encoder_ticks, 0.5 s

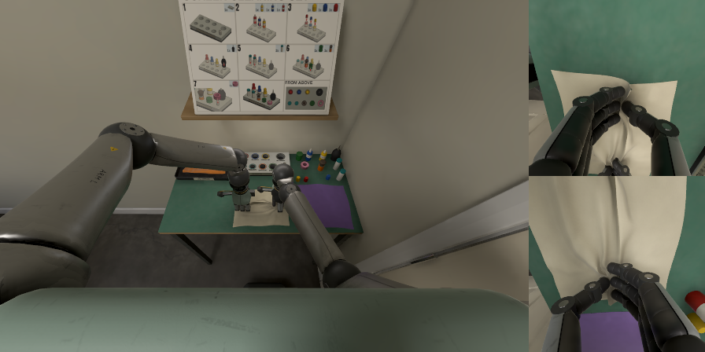R joints 13 -4 -23 80 9 -93 15, 521 -66 17, 2 0 -100, 100 -1 2, 0, tips 0 -19 143, 23 -4 145, 0 -3 146, -23 -4 145. L joints 79 13 -123 78 -54 -3 -24, 508 94 17, -1 1 -100, 100 0 -1, 0, tips 0 16 143, 23 2 145, 0 -1 146, -23 0 145. Torso joints 869. Base. Head 0 54. Camera 128 0 786, 58 0 -81, 0 -100 0
2202,1997,1787,2961,2151,985,2214,0,0,-19,143,23,-4,145,0,-3,146,-23,-4,145,2944,2198,647,2931,1438,2009,1780,0,0,16,143,23,2,145,0,-1,146,-23,0,145,869,0,0,2048,2049,2666

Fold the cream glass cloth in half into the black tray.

2199,2001,1784,2976,2152,977,2215,0,0,-19,143,23,-4,144,0,-4,145,-23,-3,145,2950,2203,650,2944,1434,2005,1785,0,0,9,141,23,4,145,0,3,144,-23,2,144,869,0,0,2048,2049,2666
